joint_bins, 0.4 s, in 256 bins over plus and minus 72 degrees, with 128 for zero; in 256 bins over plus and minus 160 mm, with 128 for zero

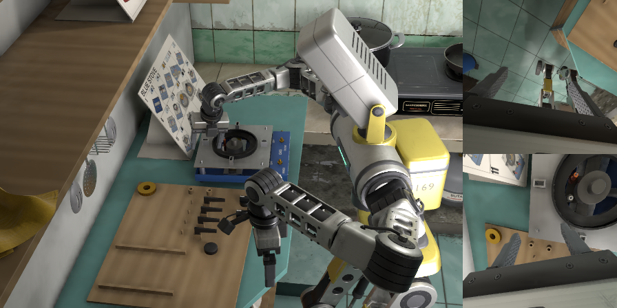R joints 39 74 -39 104 -115 89 108, 429 -442 137, 17 -17 -97, -98 -10 -16, 73. L joints 146 59 -125 121 -60 90 -127, 340 250 322, 0 0 -100, 0 -100 0, 110. Torso joints 414. Base. Camera 467 1188 1338, -6 -79 -61, -99 11 -5

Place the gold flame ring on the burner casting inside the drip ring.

152 96 116 97 102 132 96 169 128 128 128 128 128 128 128 255 128 128 128 128
